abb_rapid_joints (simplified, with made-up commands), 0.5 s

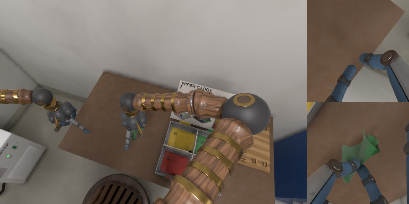R joints 30 92 -121 117 76 -61 1, 529 -67 223, 0 1 -100, 0 100 1, 0, tips 0 -7 179, 124 0 174, 0 11 180, -124 0 174. L joints 74 79 -124 126 59 -70 47, 456 334 168, 0 0 -100, -97 24 0, 16, tips 0 18 179, 146 0 158, 0 -18 179, -146 0 157. Torso joints 591. Base. Camera 257 -259 1090, 45 15 -88, 31 -95 0
T_ROB_R: MoveAbsJ [29.7,91.7,-120.8,117.2,76.1,-61.4,0.8], v10, fine, tool0;
T_ROB_R: g_MoveTo 0.0;
T_ROB_R: Set_thumb [0.0,-7.3,179.2];
T_ROB_R: Set_index [123.8,0.1,174.3];
T_ROB_R: Set_middle [-0.2,10.6,179.5];
T_ROB_R: Set_ring [-123.9,0.0,174.2];
T_ROB_L: MoveAbsJ [73.6,79.3,-124.4,126.0,59.3,-70.2,47.2], v10, fine, tool0;
T_ROB_L: g_MoveTo 16.1;
T_ROB_L: Set_thumb [0.0,17.9,178.8];
T_ROB_L: Set_index [145.7,0.0,157.6];
T_ROB_L: Set_middle [0.0,-17.8,178.9];
T_ROB_L: Set_ring [-146.1,0.0,157.5];
Set_torso [590.6];
Set_base [0.0,0.0,0.0];

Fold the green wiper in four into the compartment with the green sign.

T_ROB_R: MoveAbsJ [31.2,93.2,-120.7,118.1,77.4,-61.1,-0.7], v40, fine, tool0;
T_ROB_R: Set_thumb [0.0,23.1,155.7];
T_ROB_R: Set_index [128.8,0.1,170.2];
T_ROB_R: Set_middle [-0.2,-33.4,143.0];
T_ROB_R: Set_ring [-129.7,0.0,169.9];
T_ROB_L: g_MoveTo 16.0;
T_ROB_L: Set_thumb [0.0,17.9,179.4];
T_ROB_L: Set_index [146.4,0.0,157.9];
T_ROB_L: Set_middle [0.0,-17.7,178.9];
T_ROB_L: Set_ring [-145.2,0.0,158.0];
Set_base [0.0,-0.1,0.0];
